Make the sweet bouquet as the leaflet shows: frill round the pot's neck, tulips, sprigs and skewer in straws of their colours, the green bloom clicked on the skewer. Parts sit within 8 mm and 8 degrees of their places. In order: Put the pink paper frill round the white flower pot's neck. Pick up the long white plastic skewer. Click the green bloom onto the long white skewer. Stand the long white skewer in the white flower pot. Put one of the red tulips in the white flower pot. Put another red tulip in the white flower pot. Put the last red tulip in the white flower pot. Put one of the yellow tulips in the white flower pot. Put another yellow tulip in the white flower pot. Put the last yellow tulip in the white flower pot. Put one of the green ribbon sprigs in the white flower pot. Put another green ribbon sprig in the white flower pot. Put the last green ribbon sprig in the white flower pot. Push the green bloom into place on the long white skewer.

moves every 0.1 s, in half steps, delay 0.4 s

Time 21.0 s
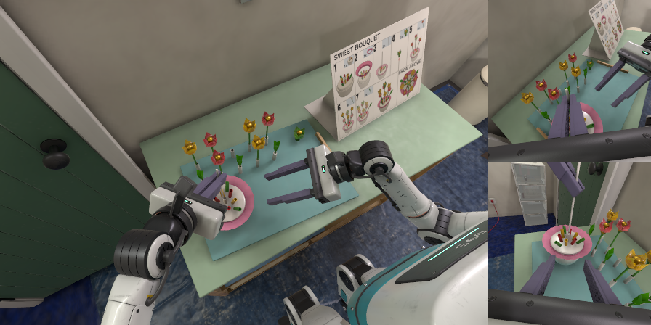C562 R513658312417556495494500600060e623666289 L484633310528563573593501463004e461595186

L499552496
L497552493
hold
hold
L496538491
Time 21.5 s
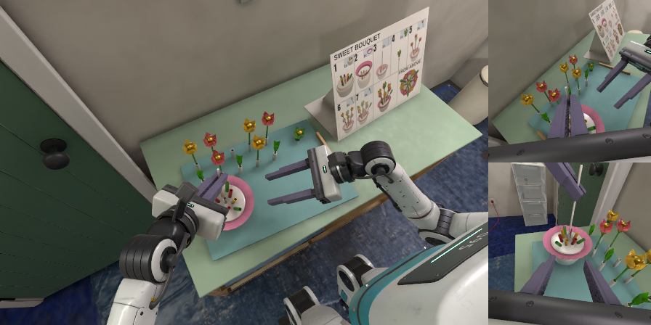C562 R513658312417556495494500600060e623665289 L484634311528559575593503463005e461594185

L496526491
L496514491
L496502491
L497490493
L499476498
L500472500
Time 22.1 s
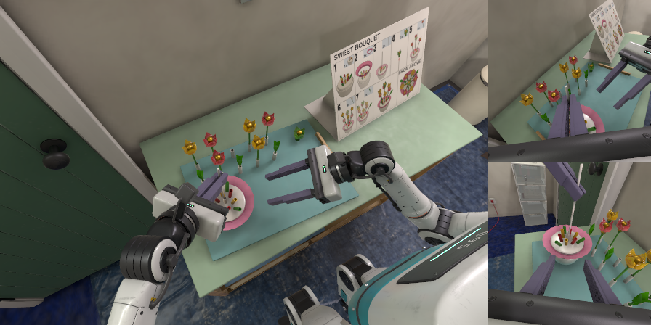C562 R513658312417556495494500600060e623666289 L485635311529559576593502463004e461594185

L500476500
R500502500 L500486500
hold
hold
hold
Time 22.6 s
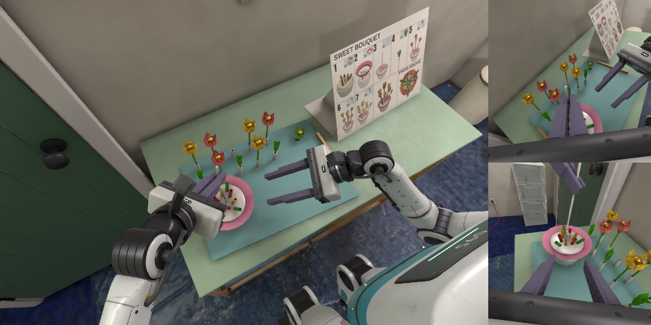C562 R513658312417556495494500600060e623666289 L484631310528563573593502463004e461595186

L499512503506500498500
L499524503508500499500
L499526503506500500500
L501522502504500500500
L500524500
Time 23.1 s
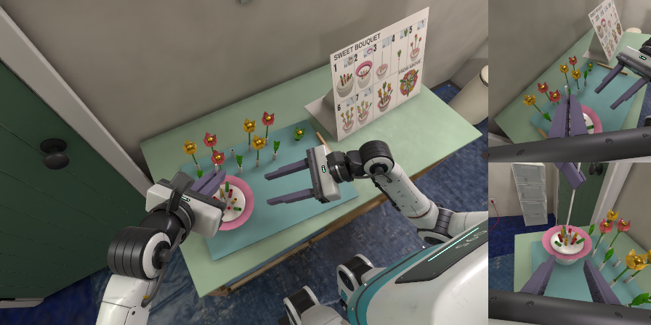C562 R513658312417556495494500600060e623666289 L484629310529562573593501463004e461595186

L499524498
L500528500499500498500
L500528500
L502518499
hold
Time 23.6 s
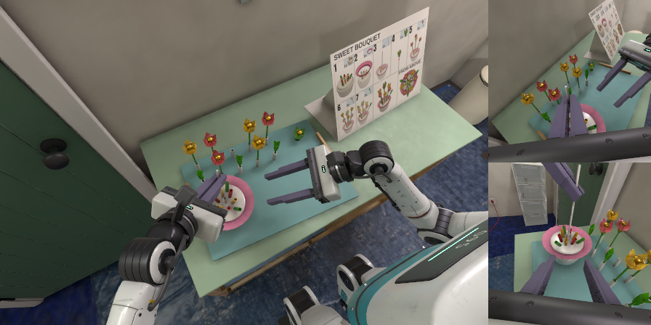C562 R513658312417556495494500600060e623666289 L484636311529559576593503463004e462593184

hold
hold
R513498521500506500494
R529498545501512502500
R542502567501516502500
R551506583500520504500e535506501
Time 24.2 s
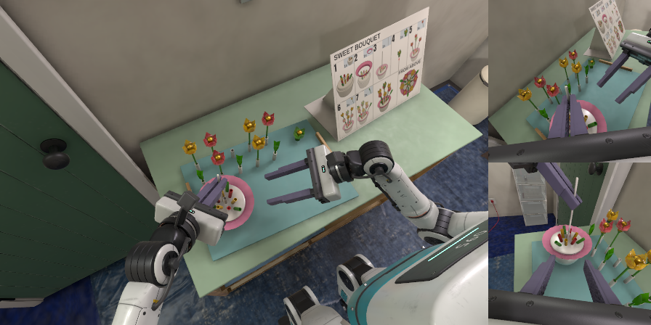C562 R513658312417556495494500600060e623666289 L484640310528559576593503463004e462594184

R555510590500524504500e539506495
R558518591501524502500e540504497
R557522589501524502500e540504497
R557530587501522504500e538504493
R557534587501522504500
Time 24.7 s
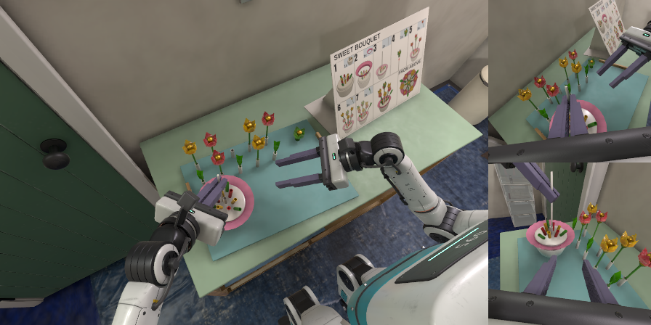C562 R521658326416554505506500600054e629667290 L484640310529559576593503463004e462594185

R556538585501522502500
R552544582501522502500
R549544575501522502500
R539536560503516501500
R527528541503512501500
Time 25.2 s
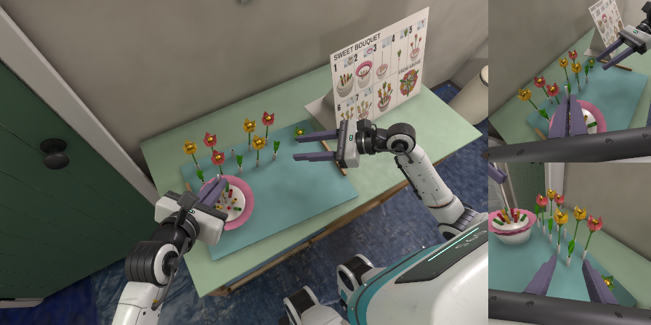C562 R536664348418552522526500597054e640668290 L484640310529559576593503463004e462594185

R515514522
hold
hold
hold
hold
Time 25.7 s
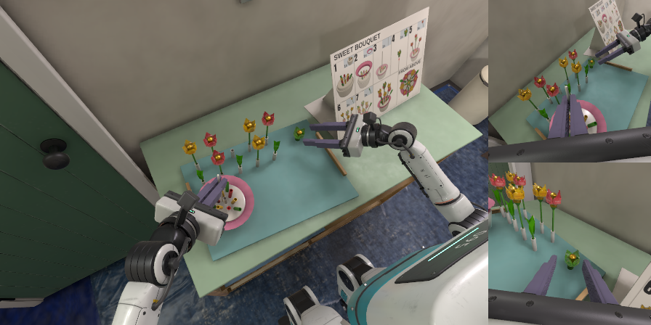C562 R549676369422550538543500590054e646667289 L484640310529559576593503463004e462594185

R489508504
R477516512e475500503
R471518514
R473518513
R475516512
R478514511
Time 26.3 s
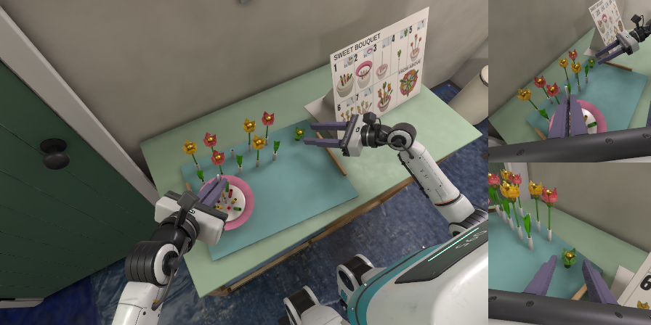C562 R549677370422550538544500590054e645667289 L484640310529559576593503463004e462594185

R488508507
hold
hold
R501500497500500500472
hold
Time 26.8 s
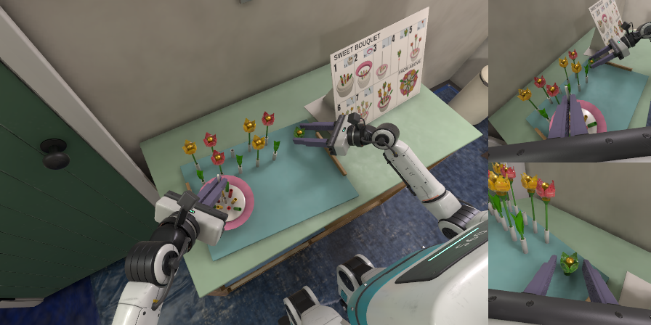C562 R541682374422550538544500590054e639667291 L484640310529559576593503463004e462594185

R500500500
hold
hold
hold
R500496500
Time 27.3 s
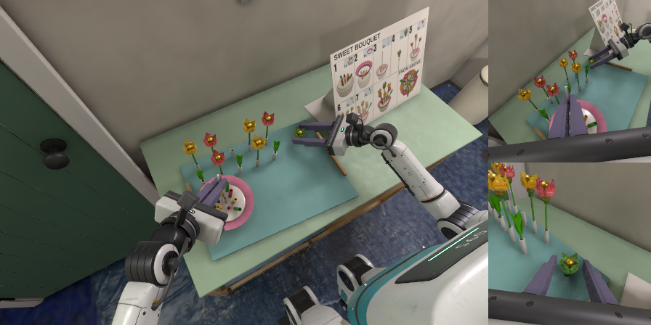C562 R541682374422550538544500590054e639667291 L484640310529559576593503463004e462594185

R500478500
R499454498
R485434484500494500500
R467420466500486500500
R455422451500480500500
R447426444500476500500e463488532
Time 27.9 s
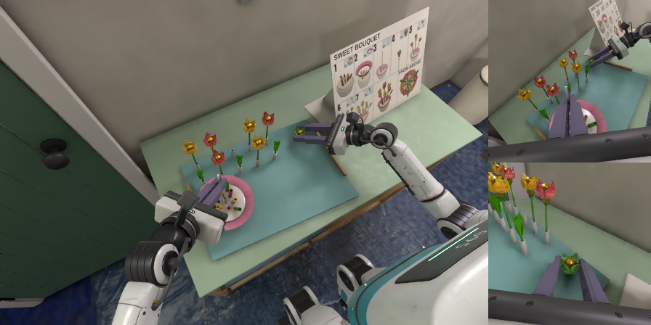C562 R541680374422550538544500590037e638667292 L484640310529559576593503463004e462594185

R444428441498476501500
R445432438498474501500
R445432438500474500500
R442434437500474500500e450474531
R442436435500474500500e444472527
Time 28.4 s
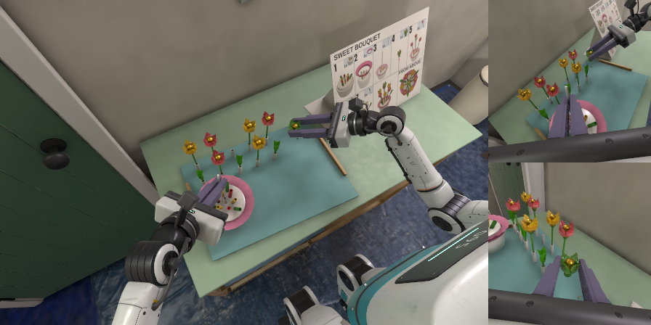C562 R531660364418550528531499595037e632664299 L484640310529559576593503463004e462594185

R441440433500474500500e446468526
R441442433498472501500e444464522
R440444431499472503500e441462519
R439446429501472502500e442460517
R439450428500472500500
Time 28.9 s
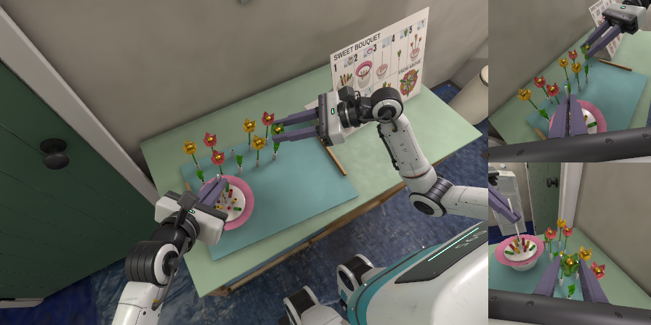C562 R516641346414550507508500600037e619657308 L484640310529559576593503463004e462594185

R439452428500470500500e453446528
R439454428500470500500e457442528
R439456428501472502500e462436528
R442462431499474503500e469436530
R458486450499480503500e479458517
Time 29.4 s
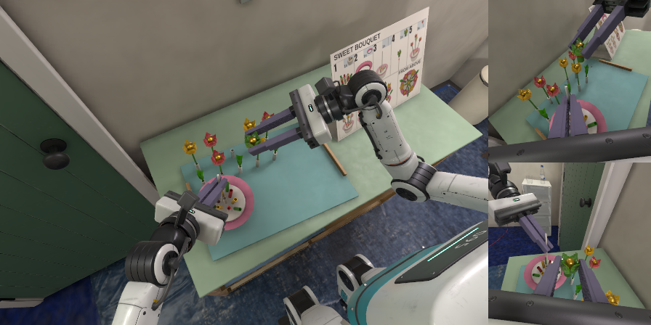C562 R500627329415550486483500599037e602646314 L484640310529559576593503463004e462594185

R476508473499488503500e492484507
R489510489e501496504
R497504499500500500500e501498502
hold
hold
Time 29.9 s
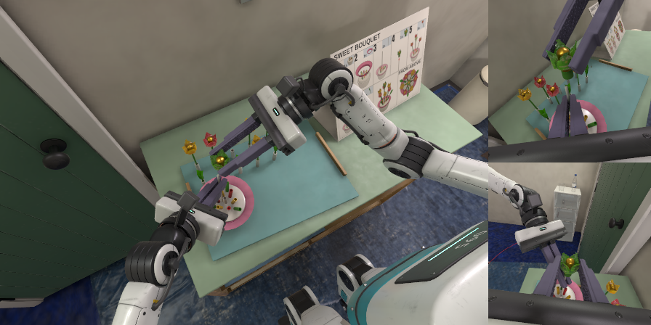C562 R483617308422551462456500590037e592630321 L484640310529559576593503463004e462594185

R498504501
R498510501
R498514501
R500514500
R500514500
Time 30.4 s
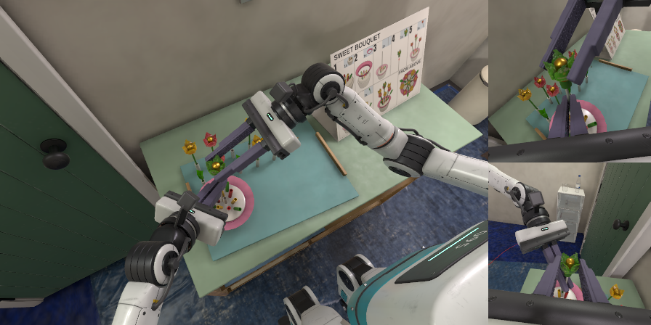C562 R481618307423550461455500589037e593629322 L484640310529559576593503463004e462594185

R500514500
R500514500
R500518500
R500520500
R500522500
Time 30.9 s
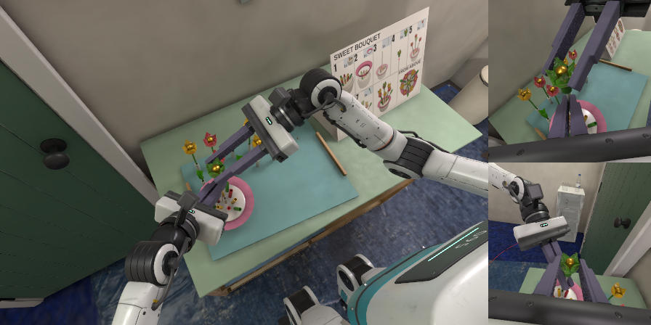C562 R481621307423550461455500589037e593631321 L484640310529559576593503463004e462594185

R501522502
hold
R501518502
hold
hold
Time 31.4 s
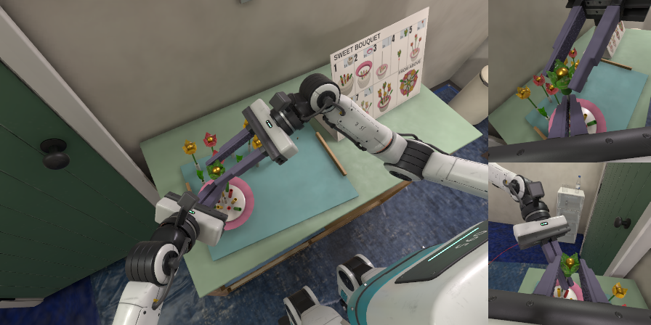C562 R481623307422549460455500589037e594633321 L484642310529560575593502463004e462594185

R501520502
R501524502
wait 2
R501522502502500495500
hold
R501520502
R501512502501500497500
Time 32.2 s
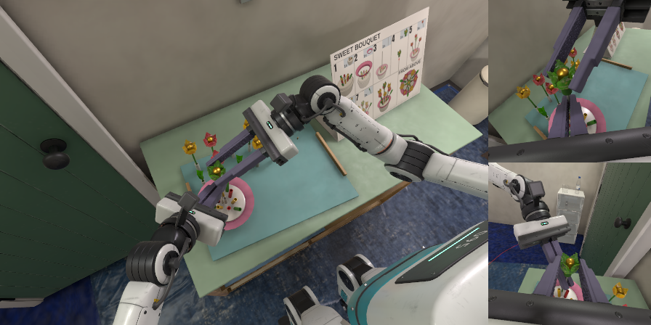C562 R481624306422548460454500589037e595633320 L484642310529560575593502463004e462594185

R501502502500500500517
R501500502
R500502500
hold
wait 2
R503498501
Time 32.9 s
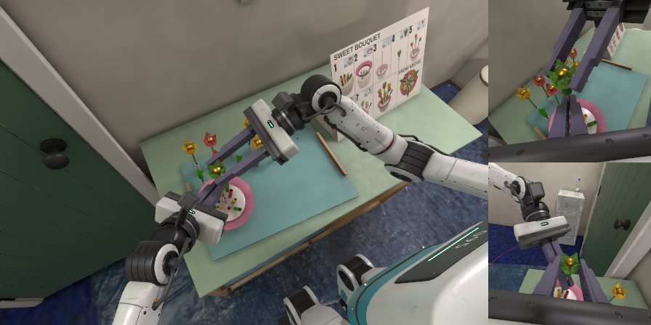C562 R481623307421547460454500589037e595634320 L484641310529559575593503463004e462594185

R518488508
R535482518500502500506
R554502521499508498500e535526507
R564530520500514496500 L501498502
R561558512502520495500 L500488500
R552580505502524495500 L499474496
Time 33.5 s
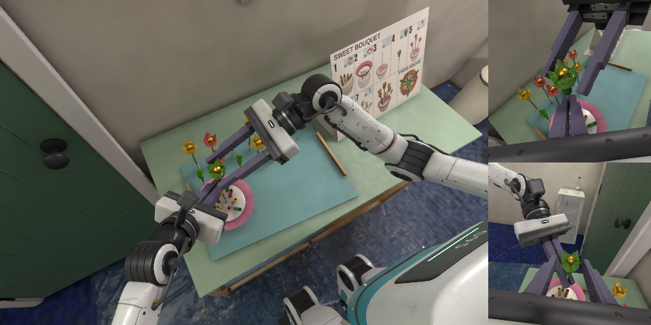C562 R483622307422548460454500589054e596633321 L484640310529559576593503463004e462594185

R548590500500526494500e568566464 L500464496
R548590500500526494500e566562456 L502462499
R548588502501526493500e568554454 L505470502499500498500
R546584501501524493500 L508480503499502496500
R537568500500518496500 L506488504
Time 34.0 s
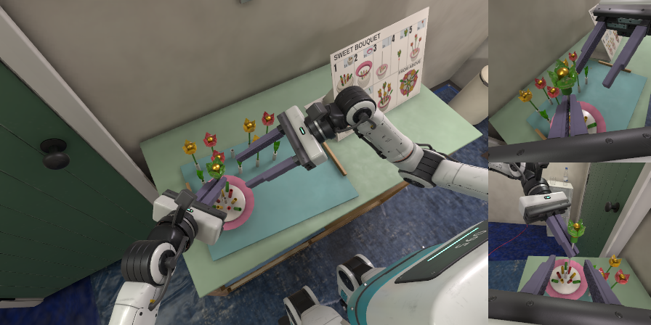C562 R498633312418551473469500595060e611646320 L484638310529558576593502462004e462593184

R524546501501512497500
R513522501501506497500
hold
hold
hold
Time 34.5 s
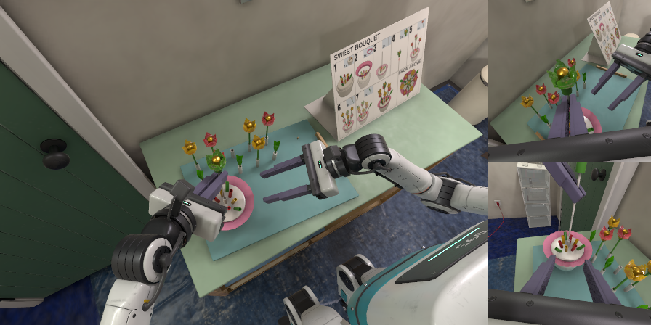C562 R510656312417555493492500600060e629660308 L485630310531559575592501462004e462593185

L499512498502500499500
L499522498
L499522498503500501500
L499520498
L502522499
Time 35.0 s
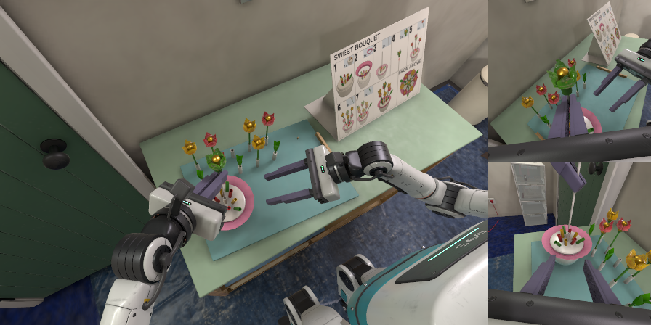C562 R512659312417556495494500600060e631661306 L485630311531559575592501462004e462593185

L500524500
L500526500
L500526500
L500516500
hold
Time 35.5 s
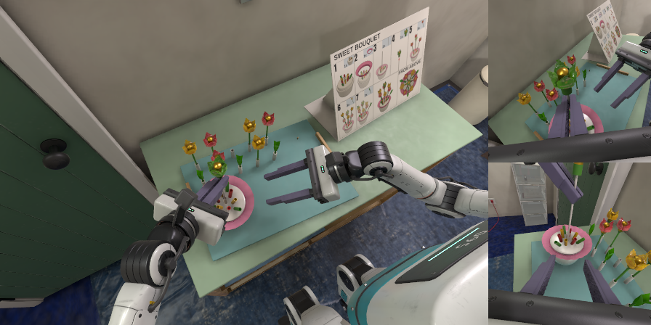C562 R512659312417556495494500600060e631661307 L485636310531557576592501462004e462592184

hold
L500500500499500498512
hold
L500500500500500500500
hold
hold
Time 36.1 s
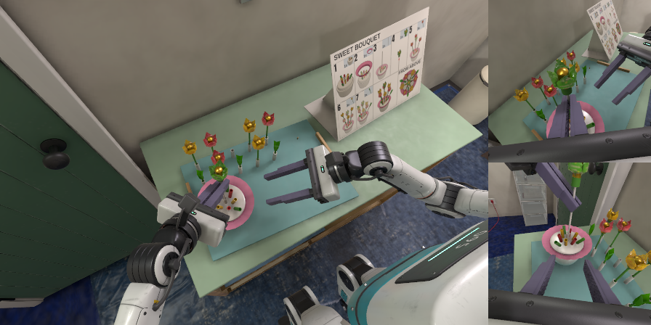C562 R512659312417556495494500600060e631661307 L485641310530557576592501462004e462594184

hold
L499498496
L493486483
L485474467
L468462452498504501500e523440461
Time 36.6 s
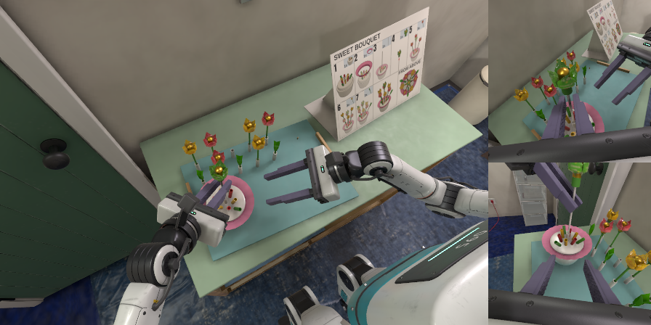C562 R512659312417556495494500600060e631661307 L485641310531557576592501462016e462594184

L454456454497508503534
L444472494494518507500
L438500540488526509500
L440516565484528509500e453638629
R498502501 L449516577483528511500e467610660
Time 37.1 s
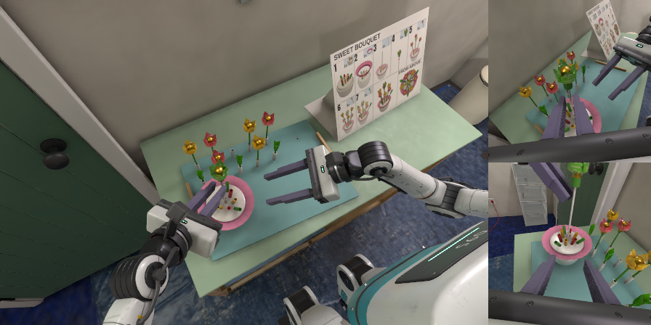C562 R512659312417556495494500600060e631661307 L481636303531558575592501461016e465584179

L463512586484530515500e483564673
L474516590484530513500
L485516592486528512500
L497516594486528514500
L512524588488524513500
